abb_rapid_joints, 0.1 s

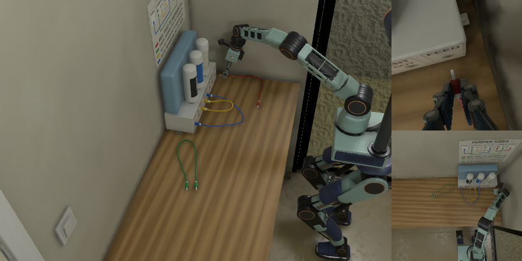R joints 7 53 -37 67 44 57 -49, 669 -278 56, 29 -1 -96, -1 -100 0, 13. Torso joints 272. Base. Camera 261 1495 1472, 23 -67 -71, -96 -26 -6
MoveAbsJ [7.2,53.2,-36.7,67.0,44.2,57.2,-49.1], vmax, fine, tool0;
g_MoveTo 13.5;
Set_torso [272.2];
Set_base [0.0,0.0,0.0];

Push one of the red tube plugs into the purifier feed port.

g_MoveTo 0.0;
Set_base [0.0,0.3,0.0];
